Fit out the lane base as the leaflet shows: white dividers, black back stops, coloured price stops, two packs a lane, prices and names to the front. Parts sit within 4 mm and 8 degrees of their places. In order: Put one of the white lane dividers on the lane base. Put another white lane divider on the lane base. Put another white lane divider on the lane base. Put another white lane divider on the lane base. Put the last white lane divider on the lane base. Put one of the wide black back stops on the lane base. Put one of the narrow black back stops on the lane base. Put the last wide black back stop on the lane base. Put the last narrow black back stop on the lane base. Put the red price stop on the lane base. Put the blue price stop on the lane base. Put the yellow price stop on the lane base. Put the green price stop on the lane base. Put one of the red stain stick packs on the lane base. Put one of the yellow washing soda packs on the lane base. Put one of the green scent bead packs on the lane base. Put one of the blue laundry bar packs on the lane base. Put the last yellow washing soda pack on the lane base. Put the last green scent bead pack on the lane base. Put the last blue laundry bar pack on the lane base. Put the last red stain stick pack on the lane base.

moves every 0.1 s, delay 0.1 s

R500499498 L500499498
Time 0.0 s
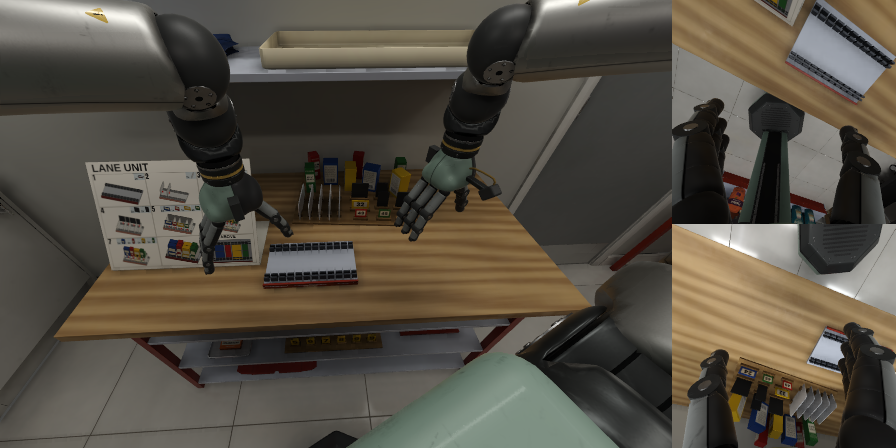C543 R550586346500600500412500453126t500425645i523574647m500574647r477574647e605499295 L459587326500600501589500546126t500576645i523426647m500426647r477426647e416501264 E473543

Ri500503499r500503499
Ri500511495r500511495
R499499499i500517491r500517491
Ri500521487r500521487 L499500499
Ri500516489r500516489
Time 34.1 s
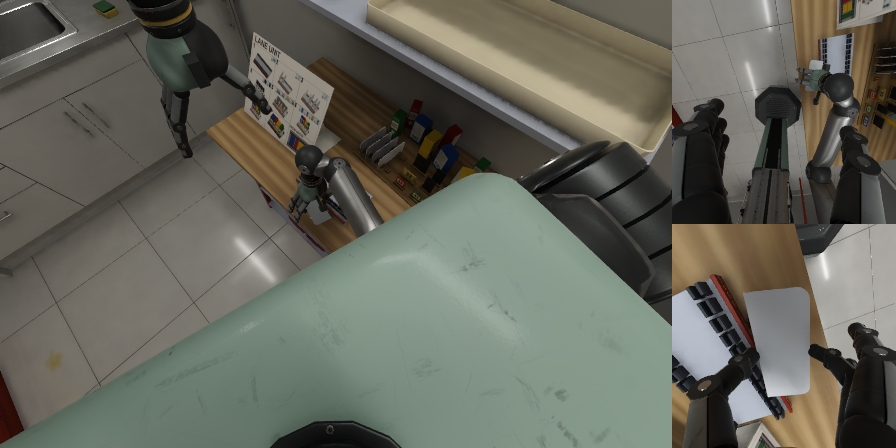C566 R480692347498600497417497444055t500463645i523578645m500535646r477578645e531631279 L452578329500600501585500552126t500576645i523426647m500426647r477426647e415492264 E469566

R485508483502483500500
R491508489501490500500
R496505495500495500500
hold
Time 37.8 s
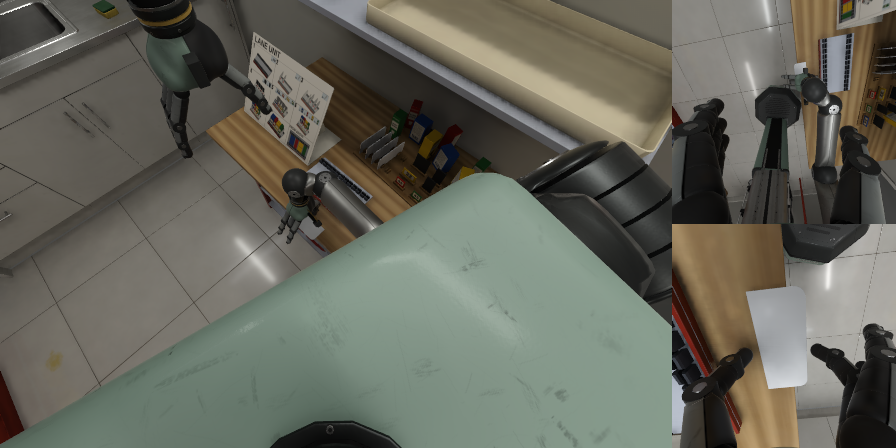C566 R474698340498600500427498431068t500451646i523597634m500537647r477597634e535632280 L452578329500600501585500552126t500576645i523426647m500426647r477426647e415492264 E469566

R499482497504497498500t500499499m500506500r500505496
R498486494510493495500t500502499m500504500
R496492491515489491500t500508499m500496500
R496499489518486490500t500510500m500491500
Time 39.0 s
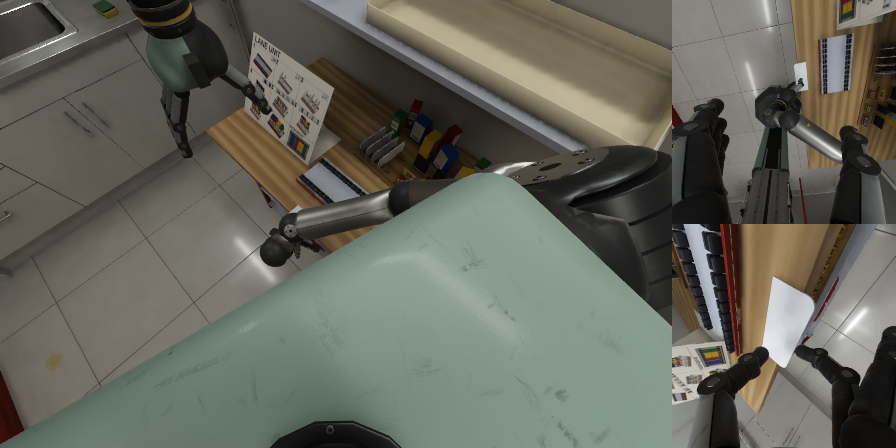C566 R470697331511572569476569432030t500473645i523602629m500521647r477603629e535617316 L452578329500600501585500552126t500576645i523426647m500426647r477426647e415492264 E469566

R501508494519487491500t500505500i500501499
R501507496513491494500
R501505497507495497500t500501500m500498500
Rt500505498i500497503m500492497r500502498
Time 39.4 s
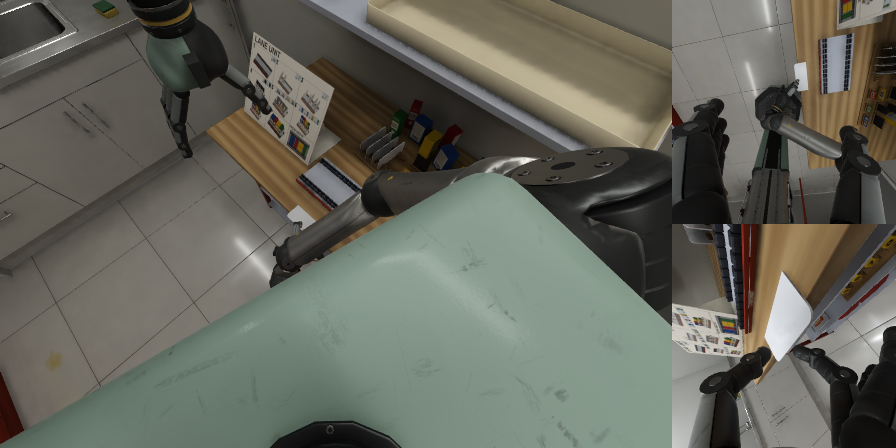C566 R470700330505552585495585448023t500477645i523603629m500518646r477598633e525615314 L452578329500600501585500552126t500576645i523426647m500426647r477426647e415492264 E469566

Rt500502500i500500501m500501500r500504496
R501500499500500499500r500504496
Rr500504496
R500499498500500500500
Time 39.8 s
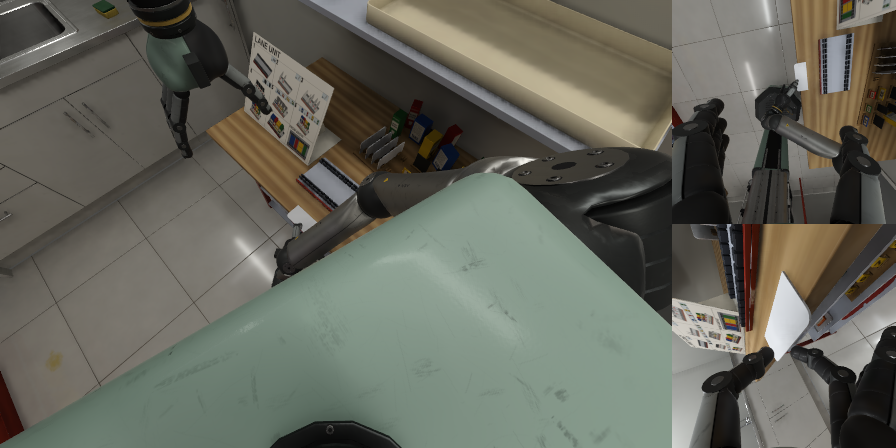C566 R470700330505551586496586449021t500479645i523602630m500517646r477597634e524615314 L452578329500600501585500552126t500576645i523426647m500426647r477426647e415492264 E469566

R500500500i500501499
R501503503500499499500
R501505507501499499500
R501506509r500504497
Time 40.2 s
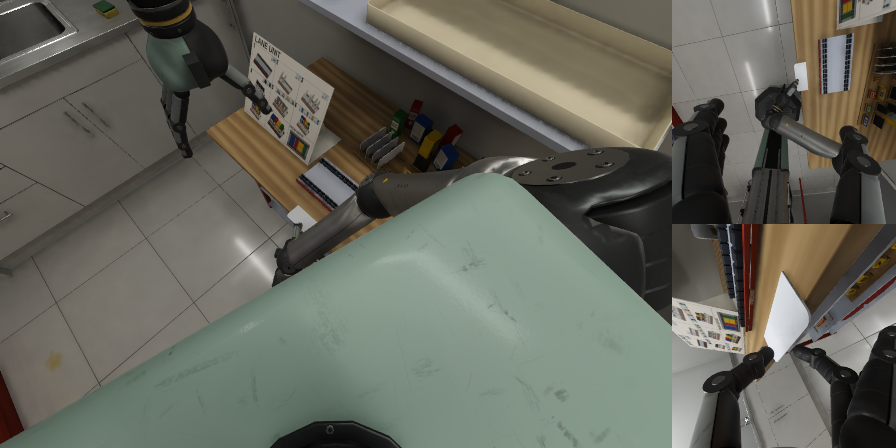C566 R470701331505551586498586449022t500479645i523601630m500519646r477597634e523615314 L452578329500600501585500552126t500576645i523426647m500426647r477426647e415492264 E469566

R500506510
R500505509
R501503507r500504496
hold
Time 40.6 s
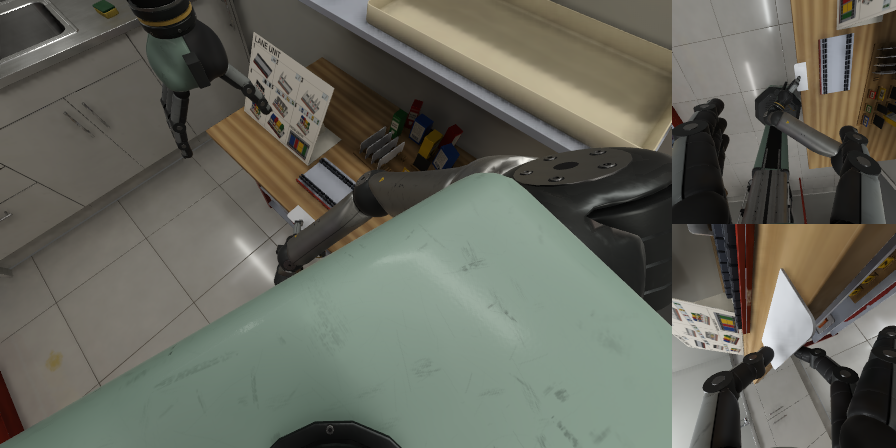C566 R470704335505550586497587450022t500479645i523601630m500519646r477599632e522614315 L452578329500600501585500552126t500576645i523426647m500426647r477426647e415492264 E469566

Rr500504497
R500499499r500503497
Rt500504500m500496500r500503497
hold
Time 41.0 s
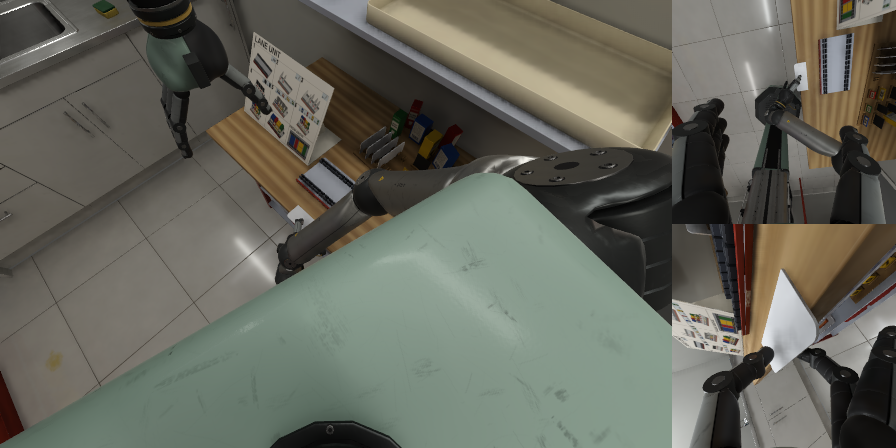C566 R470704336505550586497586450022t500479645i523601630m500519646r477601630e522614315 L452578329500600501585500552126t500576645i523426647m500426647r477426647e415492264 E469566

Rt500505500m500496500
Rt500505500m500496500
Rt500505500m500496500
Rt500505500m500496500
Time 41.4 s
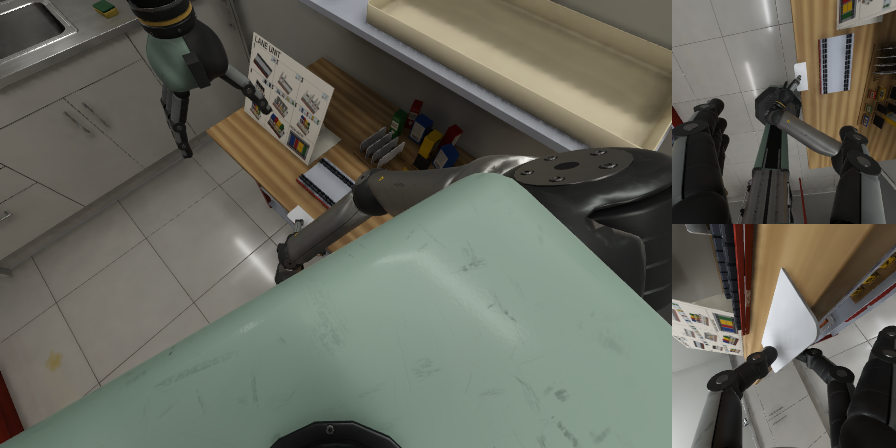C566 R470704336505550586497586450011t500485645i523601630m500514646r477602629e522614315 L452578329500600501585500552126t500576645i523426647m500426647r477426647e415492264 E469566

Rt500505500m500496500
Rt500505500m500496500
Rt500499500m500495500
Rt500499500m500495500
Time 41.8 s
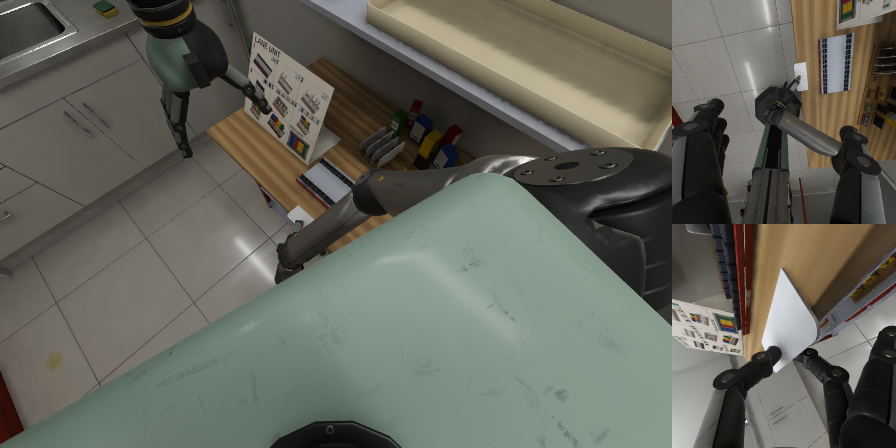C566 R470704336505550586497586450003t500489645i523601630m500510647r477602629e522614315 L452578329500600501585500552126t500576645i523426647m500426647r477426647e415492264 E469566

Rt500502499m500498499
Rt500508497i500499500m500493496r500497502
Rt500509497i500495504m500492496r500494505
Rt500506498i500494505m500494497r500494505
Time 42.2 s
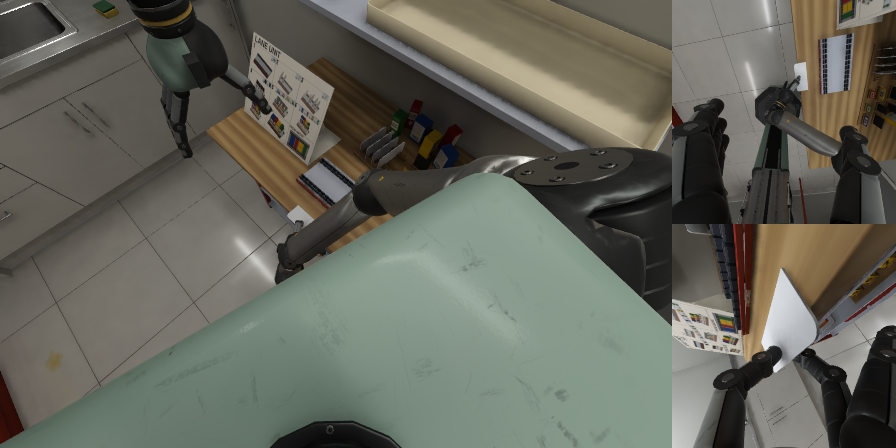C566 R470704336505550586497586450001t500490645i523598634m500508646r477600631e522614315 L452578329500600501585500552126t500576645i523426647m500426647r477426647e415492264 E469566

Ri500496503r500494505
Ri500498501m500493497r500494505
Ri500499501r500493505
Rr500493504
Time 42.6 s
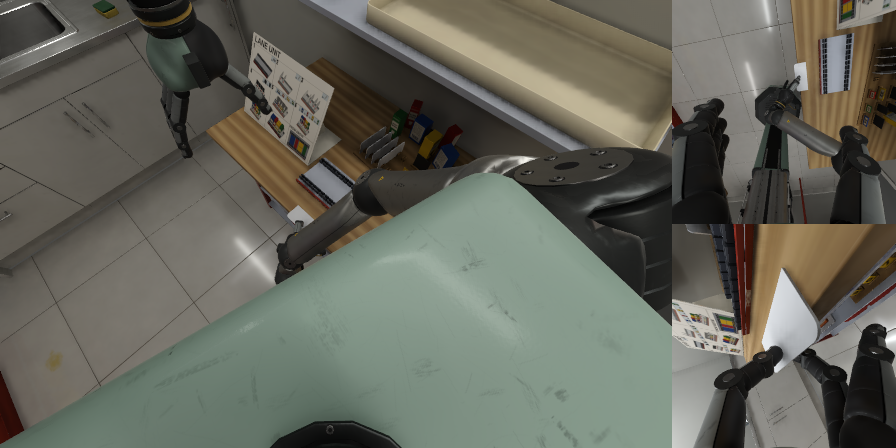C566 R470704336505550586497586450001t500490645i523590639m500508646r477593637e522614315 L452578329500600501585500552126t500576645i523426647m500426647r477426647e415492264 E469566

R501495499499500501500t500506498i500501499m500492497r500493504
R501490499497500502500r500493504
R501485500496500504500i500499500m500491496r500493504
R501482500496500505500r500493504
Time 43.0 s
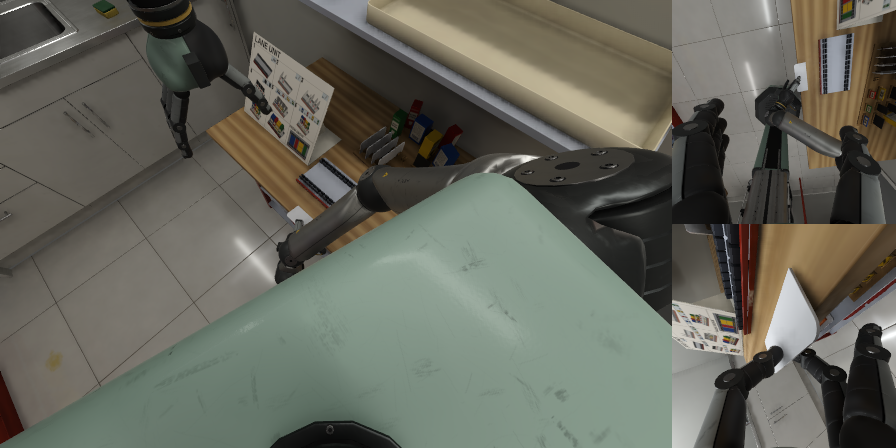C566 R471701335503554584495584447000t500490645i523587641m500508646r477584642e526612318 L452578329500600501585500552126t500576645i523426647m500426647r477426647e415492264 E469566

R501480500495500505500
R501480500495500504500
R501482500496500504500t500506497i500504498r500498501
R500485499497500504500
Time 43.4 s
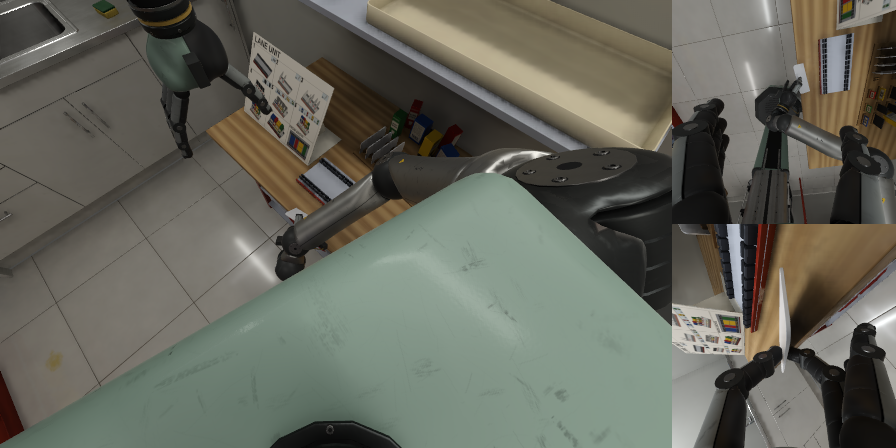C566 R471693336499560580489580441000t500490645i523585642m500507645r477579645e534610324 L452578329500600501585500552126t500576645i523426647m500426647r477426647e414492264 E469566

R500490499
hold
hold
hold
Ri500499500m500493497r500499500
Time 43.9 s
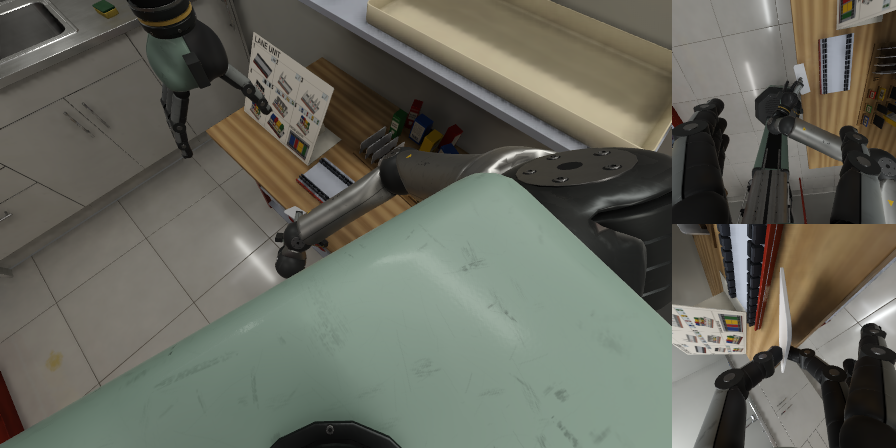C566 R471690336498561579488579440000t500490645i523589640m500507645r477579645e536609325 L452578329500600501585500552126t500576645i523426647m500426647r477426647e415492264 E469566

hold
R501500499i500498501
Ri500495503
hold
hold
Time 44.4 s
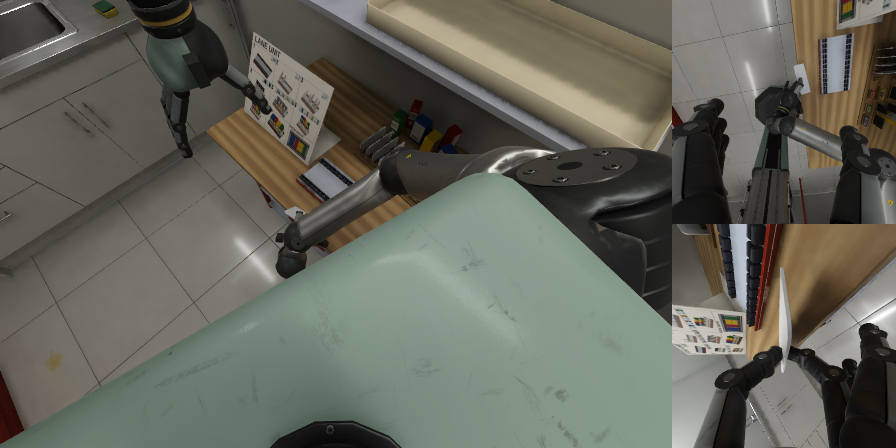C566 R471691336498561579488579440000t500491645i523585642m500507645r477578645e535609325 L452578329500600501585500552126t500576645i523426647m500426647r477426647e415492264 E469566

R500496502499503502500
R501493506499506505500
R502492513498512510500
R503491519497517515500
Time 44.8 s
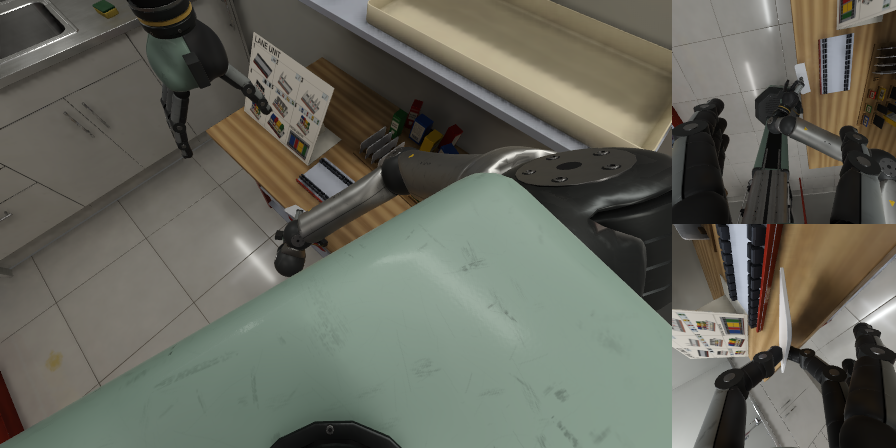C566 R471689338500562579480577440000t500491645i523583644m500507645r477578645e538609326 L452578329500600501585500552126t500576645i523426647m500426647r477426647e415492264 E469566

R504491525497522518500
R504492529497525520500t500507497m500492497
R505492531498526521500
R505492532498527520500t500509496m500490496
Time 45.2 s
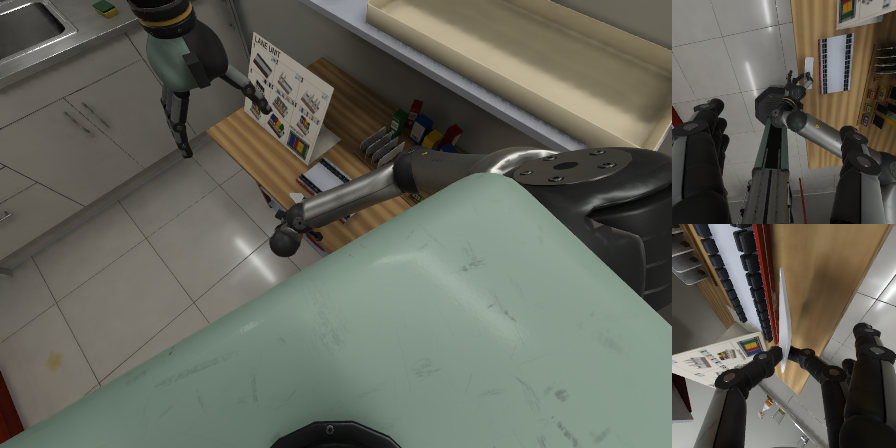C566 R473686349508566574440563451000t500491645i523582644m500507645r477578645e545610326 L452578329500600501585500552126t500576645i523426647m500426647r477426647e414492264 E469566

R505494531498527519500m500488495
R505494532499527519500t500510495m500487494
R505495532500528518500
R505495532501529517500
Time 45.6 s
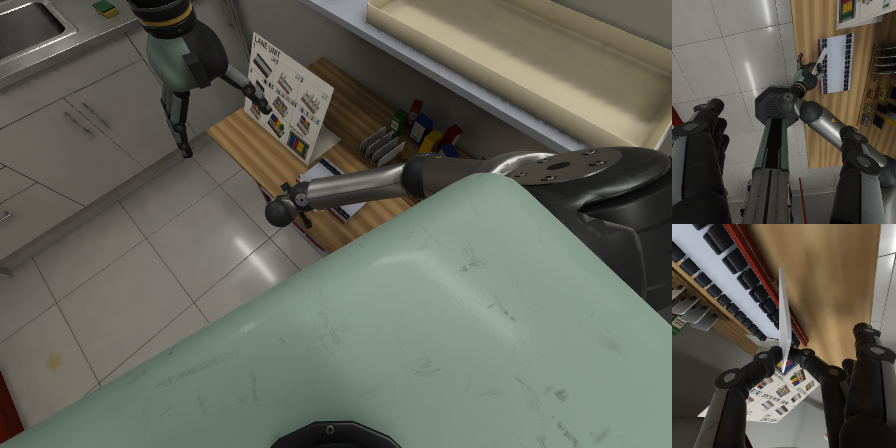C566 R475683364518572567410540481000t500491644i523582644m500507645r477578645e548613322 L452578329500600501585500552126t500576645i523426647m500426647r477426647e414492264 E469566

R505495532501529517500
R505496533502529516500
R504498533503529515500
R504498533504529514500
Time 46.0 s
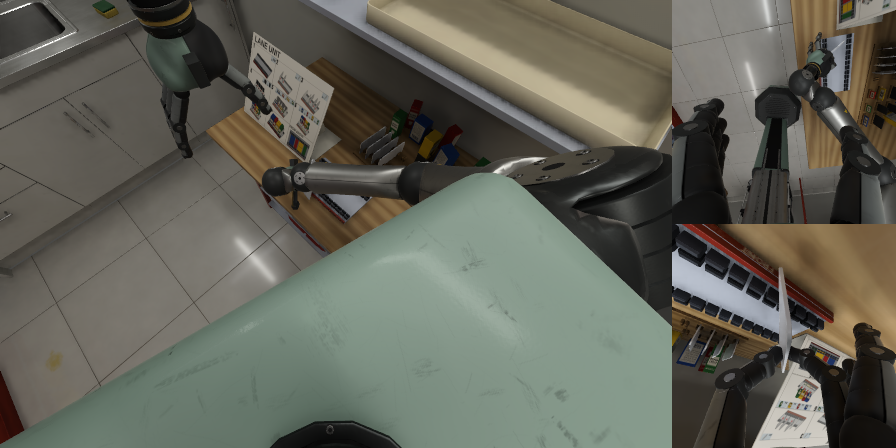C566 R478682378528576558404517524000t500491644i523582644m500507645r477578645e544615320 L452578329500600501585500552126t500576645i523426647m500426647r477426647e414492264 E469566

R503499530504526513500
R502501525504522511500
R501502518504516508500
R500502510503510505500
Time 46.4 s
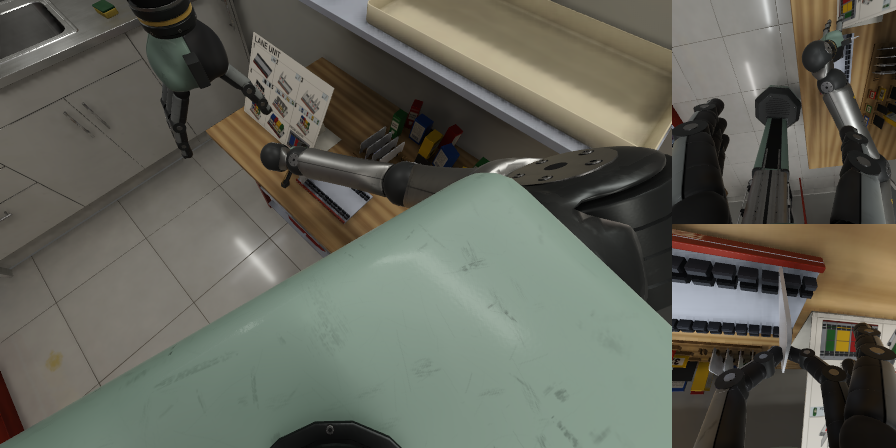C566 R480683391534579551419498558000t500491644i523582644m500507645r477578645e536613320 L452578329500600501585500552126t500576645i523426647m500426647r477426647e415492264 E469566

R500500504
R501499500501501500500
hold
R500499499
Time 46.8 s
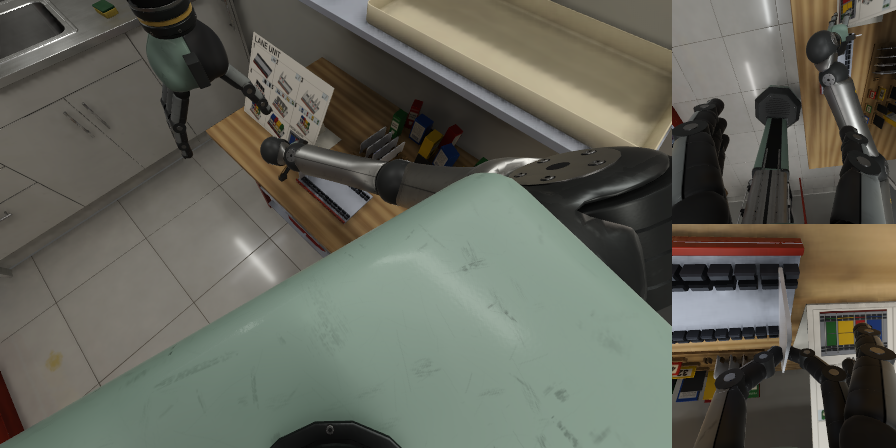C566 R480684393536579550422495563000t500491644i523582644m500507645r477578645e534613320 L452578329500600501585500552126t500576645i523426647m500426647r477426647e415492264 E469566

hold
hold
R500500499501500500500
R501501500502501500500
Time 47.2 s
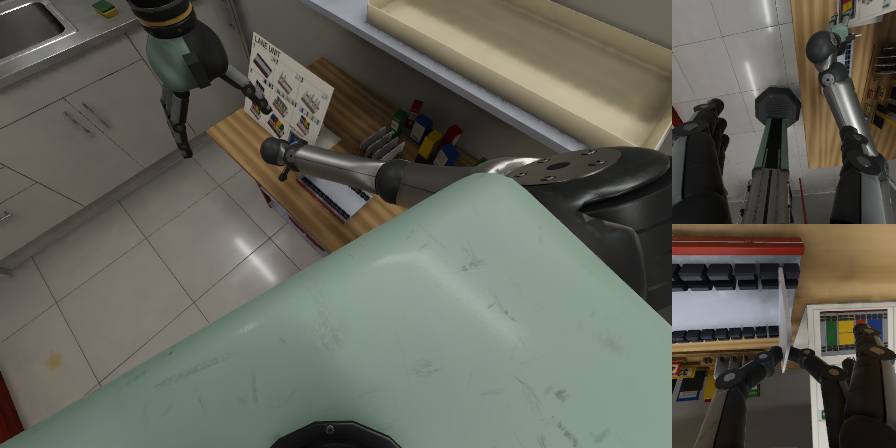C566 R480684393536579550422495563000t500491644i523582644m500507645r477578645e534613320 L452578329500600501585500552126t500576645i523426647m500426647r477426647e415492264 E469566

R501503500502501500500
R500504499
R500504499
R500504499
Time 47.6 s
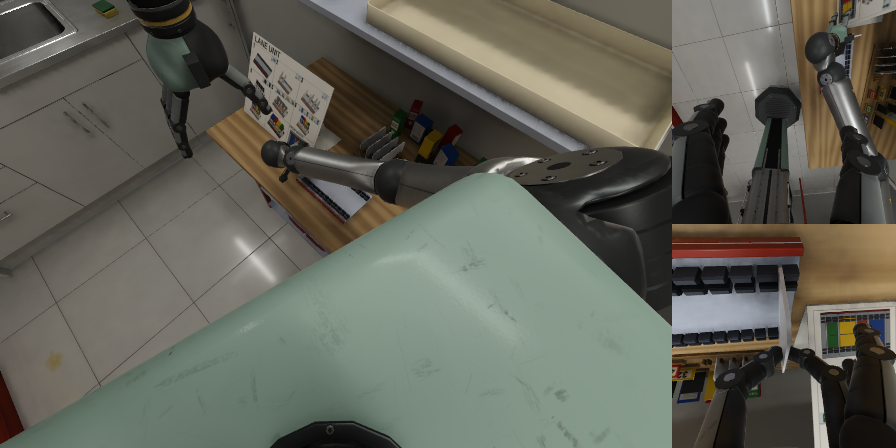C566 R480686394536578552423494563000t500491644i523582644m500507645r477578645e533613320 L452578329500600501585500552126t500576645i523426647m500426647r477426647e415492264 E469566

R500504498
R499504498
R499504498
R500503498
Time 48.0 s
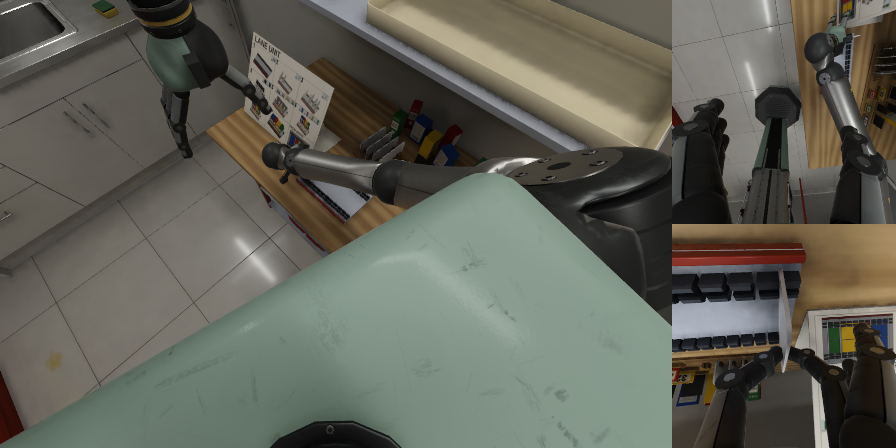C566 R480688393536578552423494563000t500491644i523582644m500507645r477578645e532613320 L452578329500600501585500552126t500576645i523426647m500426647r477426647e415492264 E469566

hold
R500499499
hold
hold
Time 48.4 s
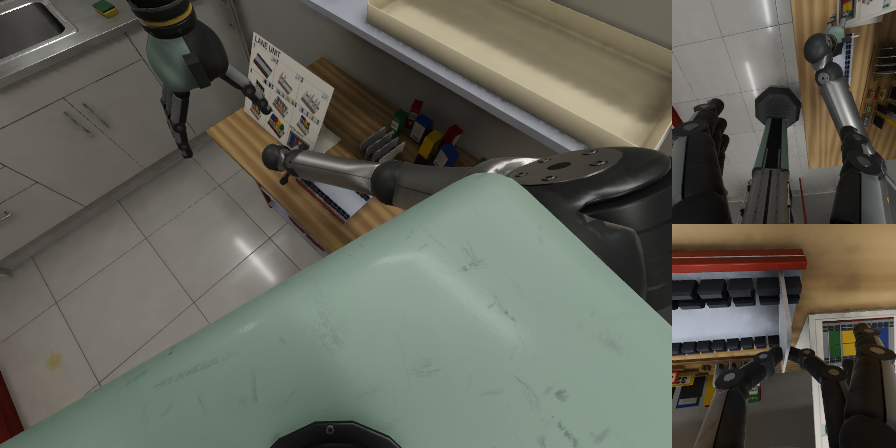C566 R480689393536578552423494563000t500491644i523582644m500507645r477578645e531613320 L452578329500600501585500552126t500576645i523426647m500426647r477426647e415492264 E469566

Rt500505498m500494498
R500498499t500501500m500499500
Rt500499500m500501500
hold
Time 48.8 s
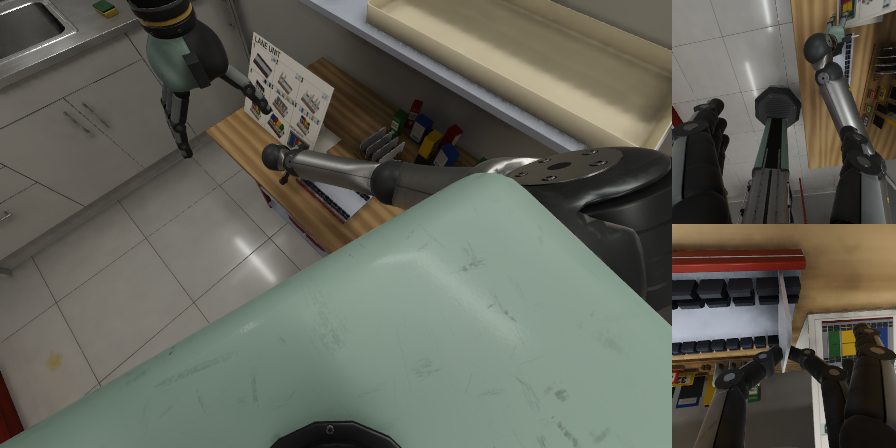C566 R479688393536578552423494563001t500490645i523582644m500508646r477578645e532613320 L452578329500600501585500552126t500576645i523426647m500426647r477426647e415492264 E469566

Rt500499499m500501499
Rt500499500
R501498499t500496500m500504500
R501496499
R500491499i500505497r500506497
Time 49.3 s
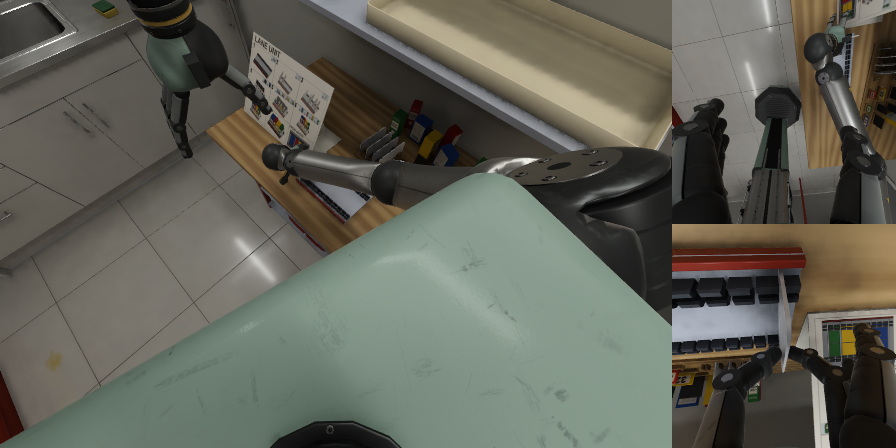C566 R480688394536578552423494563007t500487645i523582644m500511646r477578645e532613320 L452578329500600501585500552126t500576645i523426647m500426647r477426647e415492264 E469566

R501486498t500498500i500511493m500502501r500515492
R503482497500500501500t500498500i500512492m500502501r500517490
R508483496501499502500i500511492r500516490
R521486493501498506500i500510492r500511492
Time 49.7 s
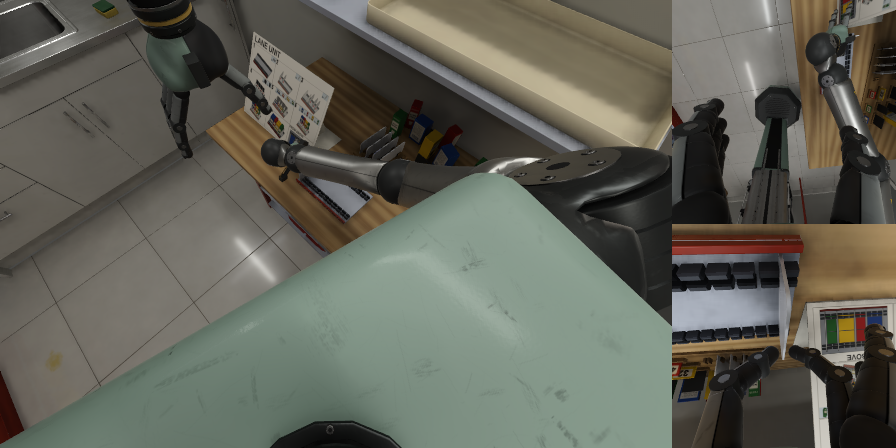C566 R481682393534578552422492563011t500485645i523594636m500513646r477595636e538613321 L452578329500600501585500552126t500576645i523426647m500426647r477426647e415492264 E469566

R535490489500496509500i500508494r500507494
R548492489499496512500r500503497
R554493491498496513500i500503498r500504496
R555494496497498513500r500504496
